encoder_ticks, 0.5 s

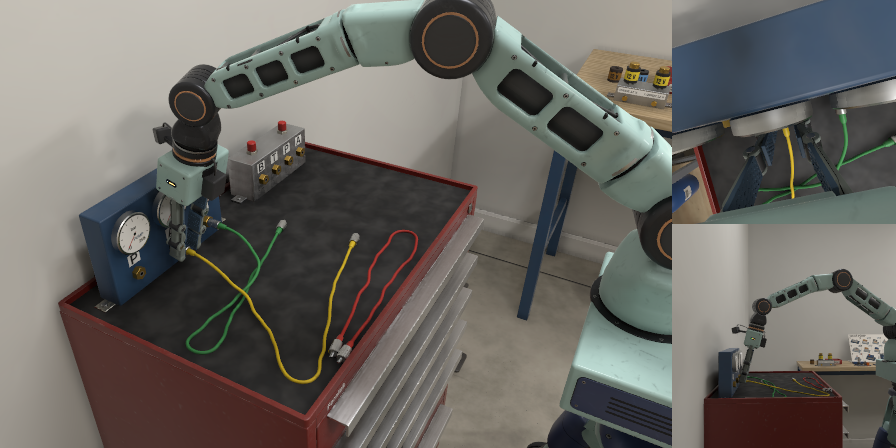R joints -14 51 0 64 -5 51 16, 716 151 56, 25 0 -97, 0 -100 0, 27. Torso joints 426. Base. Camera 99 759 646, 40 -73 -55, -88 -48 0
1892,2627,2052,2773,1993,2632,2234,27,426,0,0,2048

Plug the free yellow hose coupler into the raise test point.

1873,2602,2027,2784,1996,2647,2299,32,426,0,0,2048
